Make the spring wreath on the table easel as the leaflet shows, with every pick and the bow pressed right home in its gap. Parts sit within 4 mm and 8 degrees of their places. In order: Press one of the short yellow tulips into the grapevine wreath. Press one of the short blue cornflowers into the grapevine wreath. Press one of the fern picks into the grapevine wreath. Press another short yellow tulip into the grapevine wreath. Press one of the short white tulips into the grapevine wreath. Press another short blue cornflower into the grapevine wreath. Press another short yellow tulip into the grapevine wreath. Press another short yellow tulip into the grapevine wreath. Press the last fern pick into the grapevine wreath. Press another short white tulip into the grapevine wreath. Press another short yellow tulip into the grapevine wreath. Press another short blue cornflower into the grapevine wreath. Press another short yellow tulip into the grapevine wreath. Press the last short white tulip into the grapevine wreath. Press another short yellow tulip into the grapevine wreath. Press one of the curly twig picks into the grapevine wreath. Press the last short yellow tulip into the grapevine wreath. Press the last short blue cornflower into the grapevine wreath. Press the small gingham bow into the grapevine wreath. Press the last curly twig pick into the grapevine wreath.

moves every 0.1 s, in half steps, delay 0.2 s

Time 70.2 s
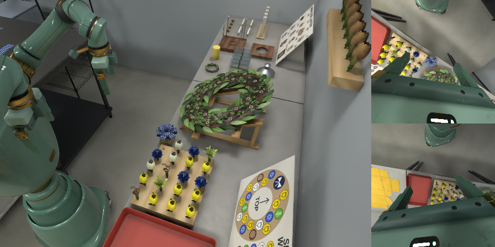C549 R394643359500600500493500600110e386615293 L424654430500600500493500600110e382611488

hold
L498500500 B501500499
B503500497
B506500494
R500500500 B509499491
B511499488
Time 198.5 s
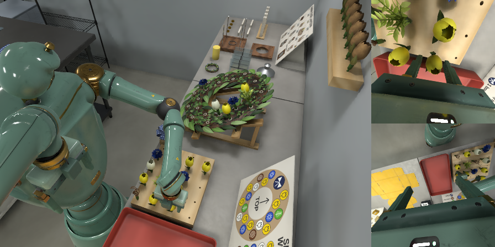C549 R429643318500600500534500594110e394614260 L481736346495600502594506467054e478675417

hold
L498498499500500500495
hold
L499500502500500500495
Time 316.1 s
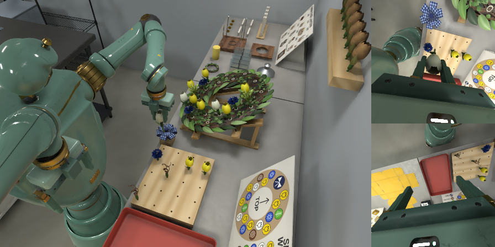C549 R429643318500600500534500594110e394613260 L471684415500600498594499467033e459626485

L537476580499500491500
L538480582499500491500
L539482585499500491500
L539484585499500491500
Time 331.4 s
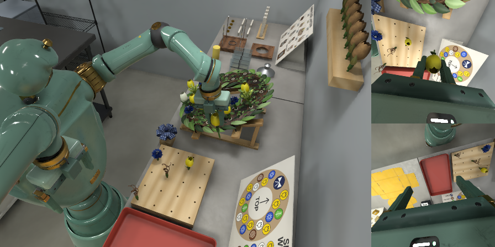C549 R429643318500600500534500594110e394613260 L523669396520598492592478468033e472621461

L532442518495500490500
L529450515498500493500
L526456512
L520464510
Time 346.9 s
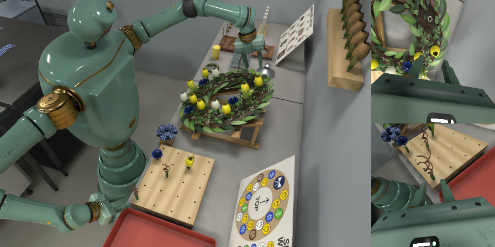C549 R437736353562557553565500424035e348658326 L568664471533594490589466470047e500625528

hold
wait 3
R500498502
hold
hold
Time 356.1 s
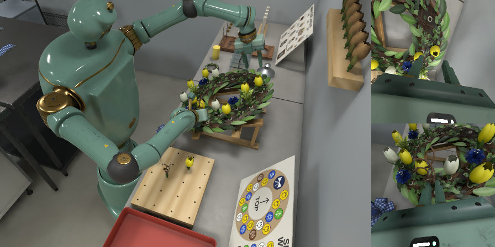C549 R514705441540557572590461481011e450662344 L568664471533594490589466470047e500625528

R504508497
R504508497
R502508500
R502508500
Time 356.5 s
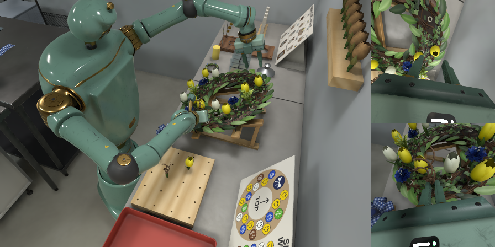C549 R514706441540556572590461480011e450663344 L568664471533594490589466470047e500625528

R502510498
R504512497
R504512497498500502500
R504510497
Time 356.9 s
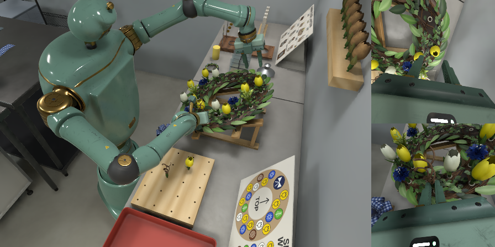C549 R515708441540556573590460481011e450664344 L568664471533594490589466470047e500625528

R502508498
R501508496
hold
hold
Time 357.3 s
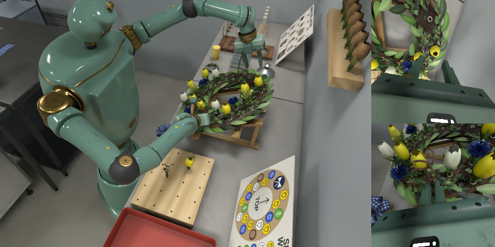C549 R516710440540556573590461481011e450665345 L567664471533594490589466470047e500625528

hold
R500502498
R502506498
R504508497
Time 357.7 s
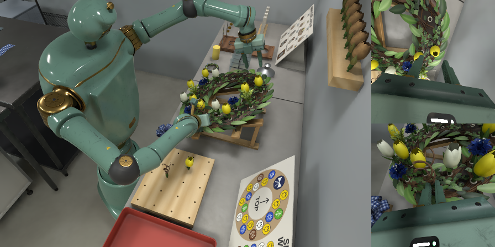C549 R516711440540556573590461481011e450666345 L568664471533594490589466470047e500625528

R506510499
R506512499
R508516498
R508518498
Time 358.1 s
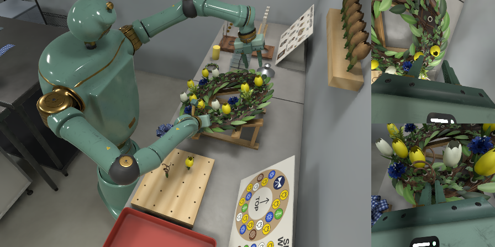C549 R517712440540556573590461481011e450667345 L567664471533594490589466470047e500625528

R508516498
R506514499
R506514499
R506514499
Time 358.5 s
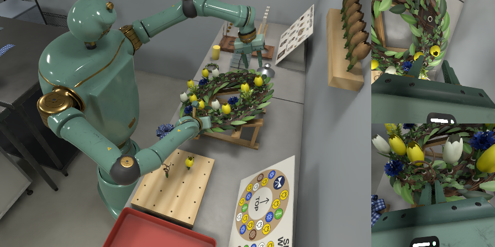C549 R518714439540556573590461481011e450668346 L567664471533594490589466470047e500625528

hold
hold
hold
hold
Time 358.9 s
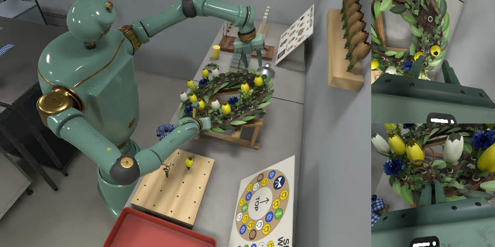C549 R518715440540556573590461481011e450669346 L567664471533594490589465470047e500625528

R507514497
hold
R507516497
hold
hold
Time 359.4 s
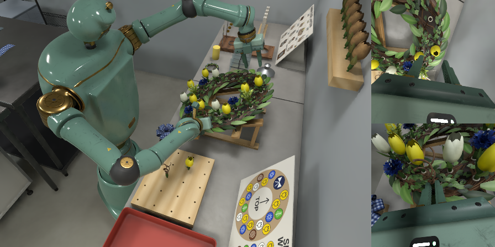C549 R518715440540555573590461481011e450669346 L567664471533594490589465470047e500625528

R507514497
hold
hold
R506508497
R504504497496502501523
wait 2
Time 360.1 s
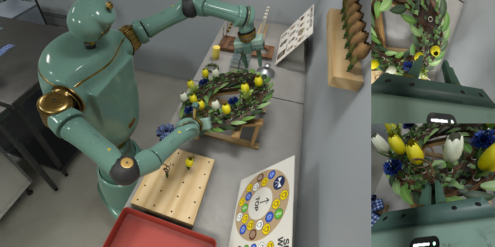C549 R518715440540555573590461481011e450670346 L567664471533594490589465470047e500625528

hold
hold
hold
hold
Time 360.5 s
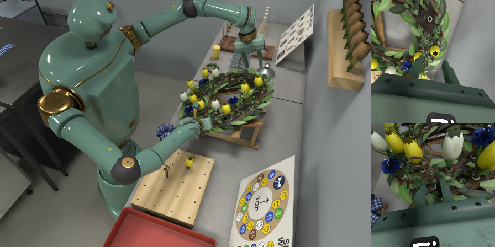C549 R519716439540557572590461481034e450669346 L568664471533594490589466470047e500625528

R495494495
R492488489
R490484482
R488482478
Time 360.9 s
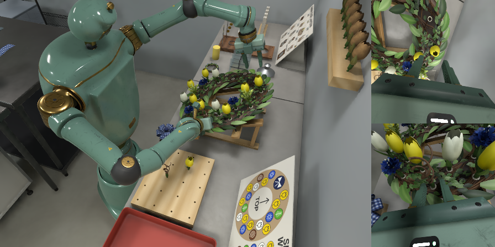C549 R518715439540557572590461481034e450669346 L568664471533594490589466470047e500625528

R485480474
R482476471
R479468463
R473460454
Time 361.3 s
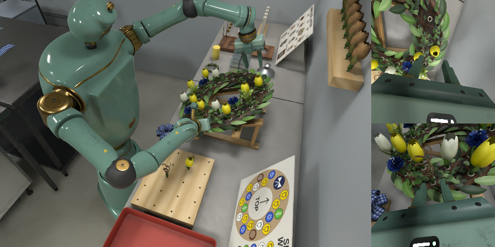C549 R516712434540557572590461481034e447666342 L568664471533594490589466470047e500625528

R467456443
R463456436
R460458430
R461460428 L498500498500500500504
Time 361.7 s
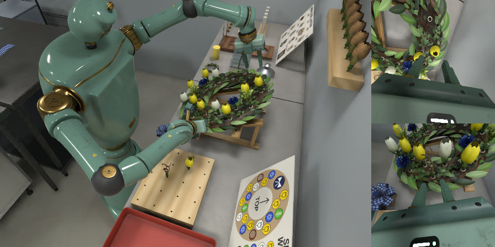C549 R511704425540557572590461481034e440662333 L568664471533594490589466470047e500625528

R459466425 L495500495
R456472423e427484461 L488502488
R454478421 L475504476
R454482423 L465506466
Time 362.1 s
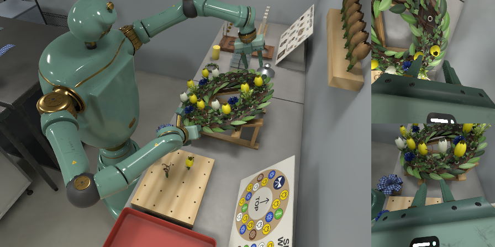C549 R503696410540557572590461480034e426659324 L567665471533594490589466470051e500625528

R452486424 L456510454500500502500
R452488422 L448512445e500484480
R454490419 L441514436501500504500
R453490417 L436516431501502506500
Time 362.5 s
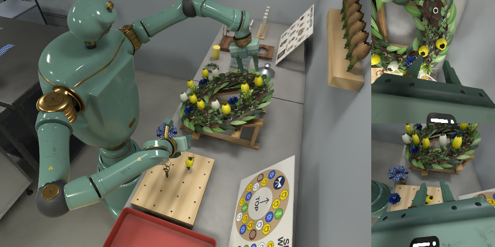C549 R493692394540557572590461480034e410657317 L561666464533594490589466470051e500624527

R454494419 L437516429502502510500
R454496421 L439516428502500512500
R454496419 L439516426502500512500
R456496419 L439516428504500511500
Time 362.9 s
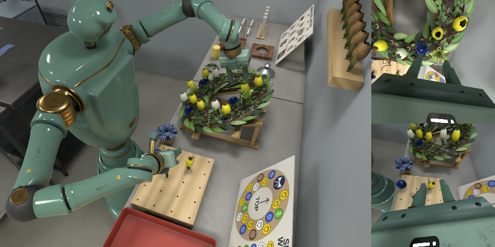C549 R484690377540557572590461481034e393656314 L548669450529595491590470469051e501621520

R453496417 L435518427505500513500
R455496417 L435522427503500514500e497490431
R455496417 L437528429503502514500
R453496417 L440532432503502514500
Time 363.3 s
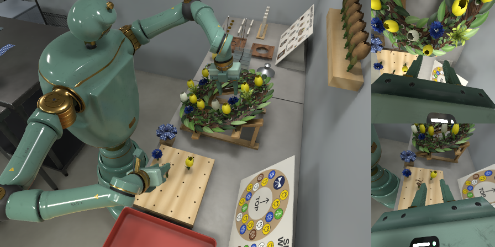C549 R474689361540557572590461481034e380654314 L536673435521598494592478468051e501619507

R453494417 L443538438505500513500
R455492417 L446542441505500513500
R456494421 L446552443503500514500
R460496428 L448558443503500514500
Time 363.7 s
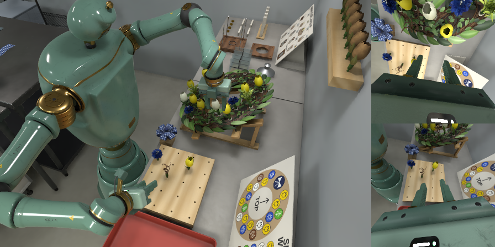C549 R465688344540556572590461481034e372652316 L523680420511599497594488468051e500620493

R465496437 L451562446502500512500
R471498447 L456564450502500510500
R477498456 L458568453502500510500
R483498467 L459570455502502508500
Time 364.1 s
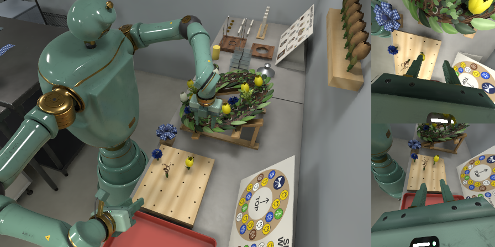C549 R457687329540556572590461481034e368651317 L513692409502600500594498467051e499627480

R490496480 L459572459501502506500e485542452
R493496487 L460574463501500504500
L468572470
L475570478498500502500
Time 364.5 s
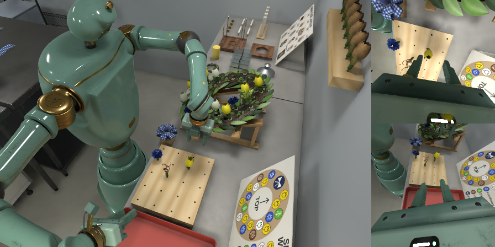C549 R453687321540557572590461481034e368650317 L504706399495600502594505467051e497636469

L485564485
L490556492
R498498500 L493548497
L496542499
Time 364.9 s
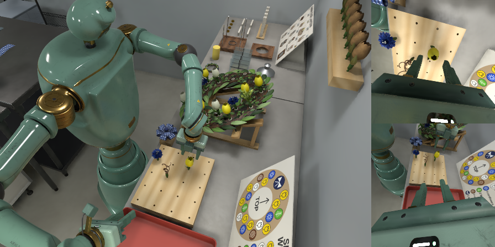C549 R453686320540557572590461481034e368650317 L499721394493600502594507467051e494646462

L498540500
L498536500
L498528502
L498516502
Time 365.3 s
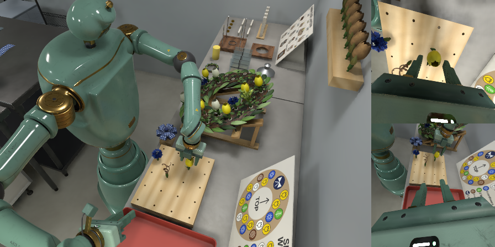C549 R453686320540557572590461481034e368650317 L498731393494600502594507467051e493653461

L500508502
hold
hold
hold
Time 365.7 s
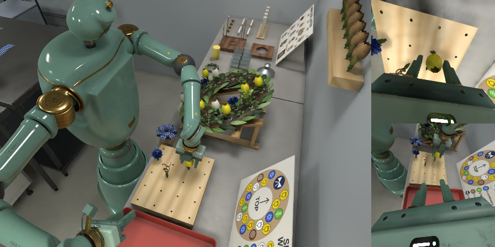C549 R453686320540557572590461481034e368650317 L498735393494600501594506467051e493656460

L499498504500500500495
L499498506e504490501
L501498504500500500495
L500498502500500500495
L500498500500500500495
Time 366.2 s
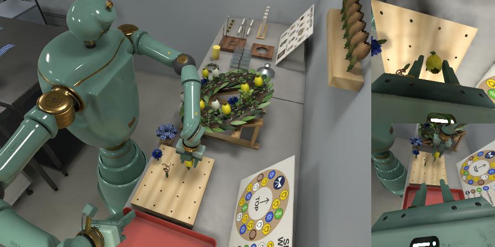C549 R453686320540557572590461481034e368651317 L498735394494600501594506467046e493655461

L498500500500500500495
L498500500500500500495
L500500500500500500495
hold
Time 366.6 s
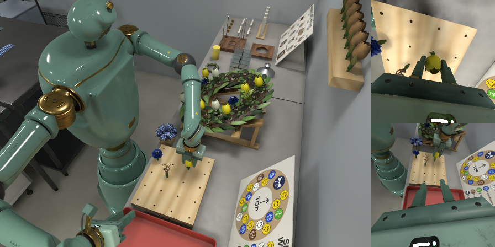C549 R453686320540557572590461481034e368651317 L498735394494600501594506467036e493654461

L500498502500500498495
L500490502
L502482500500500500504
L504472499
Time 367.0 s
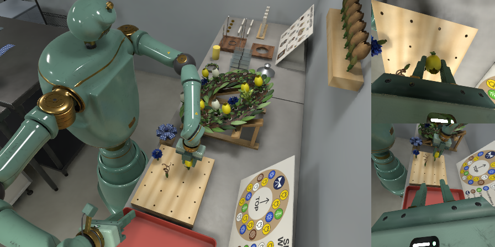C549 R453686320540557572590461481034e368651317 L498735394494600502594507467034e493654461

L502466500
L502456500
L504452499
L502440500
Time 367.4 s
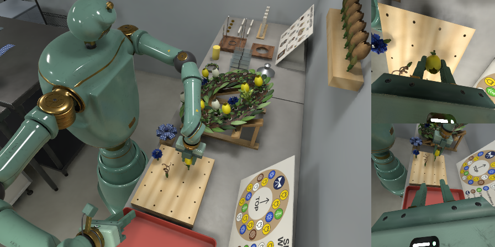C549 R453686320540557572590461481034e368651317 L497730394493600502594508467033e494652461

L500430500
L501418504
L502412508500500500500e498440513
L503406514
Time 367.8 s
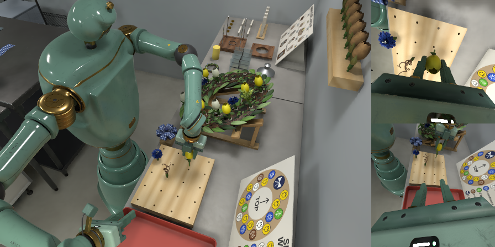C549 R453686320540557572590461481034e368651317 L498718394494600501594506467033e495644463

L502406520
L504410530500500498500
L508414539
L512420549499500496500
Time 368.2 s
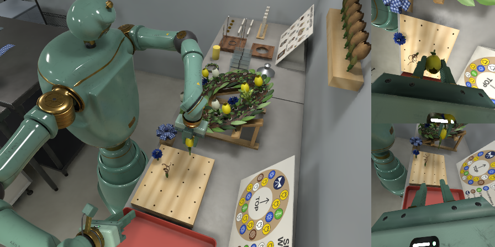C549 R453686320540557572590461481034e368650317 L498699396494600501594506467033e495632467

L517424556499500496500
L518430562499500494500
L519434568499500494500e499452569
L520444571499500494500
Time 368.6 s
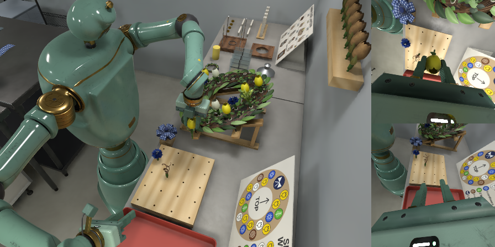C549 R453686320540557572590461481034e368650317 L501682406498600499594502467033e496621478

L523452577499500494500
L526460582498500492500
L527468588498500490500
L526478591498500492500
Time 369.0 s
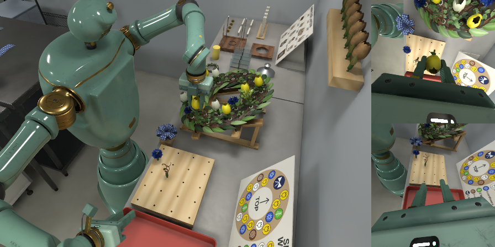C549 R453686320540557572590461481034e368651317 L505670420502600498594497467033e497612493

L526484593498500492500
L527492595498500490500
L525494597498500490500
L525498595498500490500
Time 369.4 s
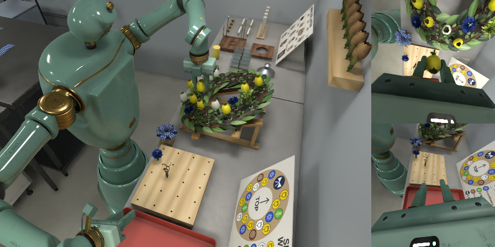C549 R453686320540557572590461481034e368651317 L511665438509600495594490467033e497611513

L526500593498500490500
L526502593496500491500e475524590
L527504595496500491500
L529502594498500490500
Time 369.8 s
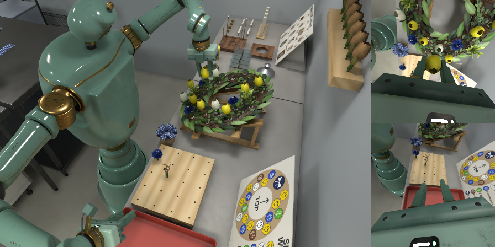C549 R453686320540557572590461481034e368651317 L516664457516598493593482467033e494614533

L528500590498500492500
L527500588498498492500
L528502590498498492500
L529502594498500492500
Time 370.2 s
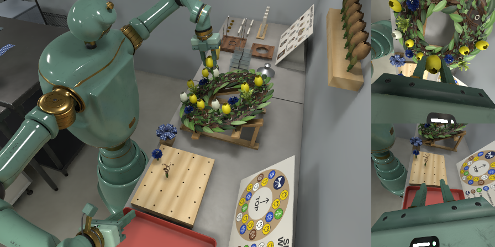C549 R453686320540557572590461481034e368651317 L522664477522597490591475468033e487622550

L528500592498500492500
L532504592499500494500
L535508587499500496500
L539520584501500496500
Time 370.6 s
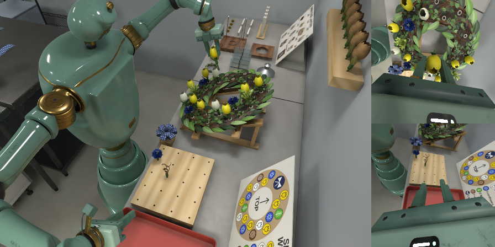C549 R453686320540557572590461481034e368651317 L528665496528595488590470469033e479631564

L541534575501498496500
L542552557
L540562537500500498500
L533564514500500498500
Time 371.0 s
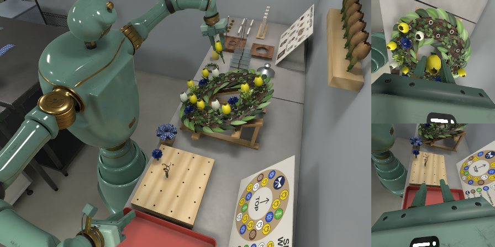C549 R453686320540557572590461481034e368651317 L535669513530594487589467469033e473640571

L527562501
L521554492
L518546490e509498492
L516538489
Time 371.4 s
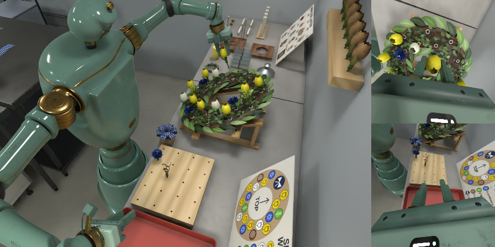C549 R453686320540557572590461481034e368651317 L543682517531594488589467469033e472644571

L513532491
L509526494
L506516497
L502508500
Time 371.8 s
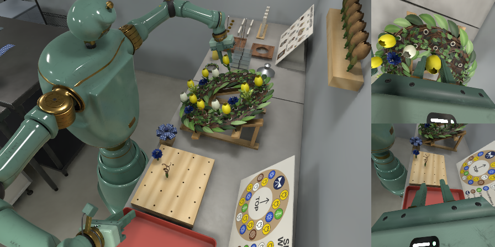C549 R453686320540557572590461481034e368651317 L546690515531594488589466469033e475644570

L500502500
hold
hold
hold
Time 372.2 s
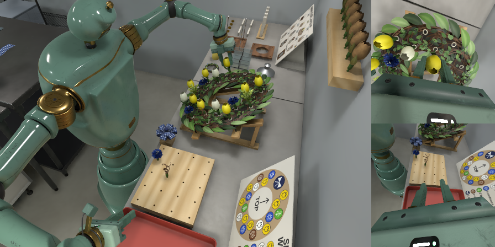C549 R453686320540557572590461481034e368651317 L547693515531594487589466469033e475644570

L502500498502500500500
L504500497
L504502497504498499500
L502504498
L502506498
L504508499
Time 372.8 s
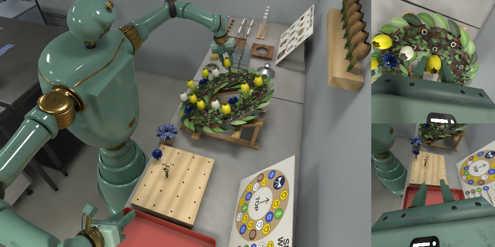C549 R453686320540557572590461481034e368651317 L548693515532594489589466469033e476644569

L504508501
L504508499
L504508499
L504510499
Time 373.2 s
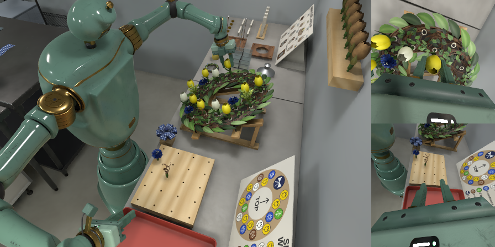C549 R453686320540557572590461481034e368651317 L549695514532594490589467469033e477644568

L504510499
L504510499
L504510499
L504510499
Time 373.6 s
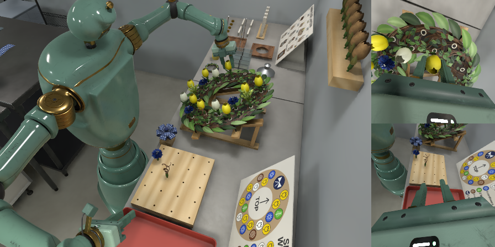C549 R453686320540557572590461481034e368651317 L549697514532594490589467469033e478644568

L506512499
L506514499
L506512499
L506512499
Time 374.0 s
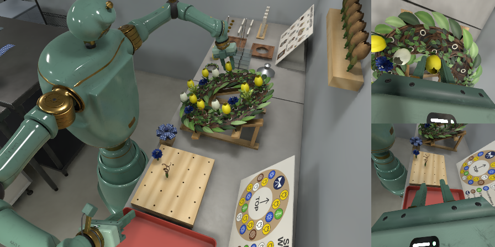C549 R452686320540557572590461481034e368651317 L550699514532594490589466469033e478644567

L506516499
L507518497
L506516497
L506516499
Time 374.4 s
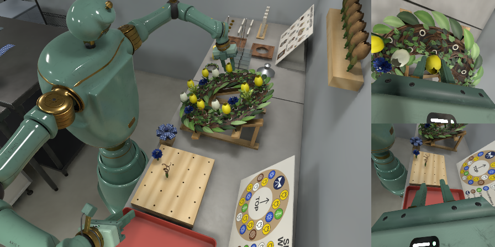C549 R452686320540557572590461481034e368651317 L551701514532594490589466469033e479645567

L506516499
L506514499
hold
hold
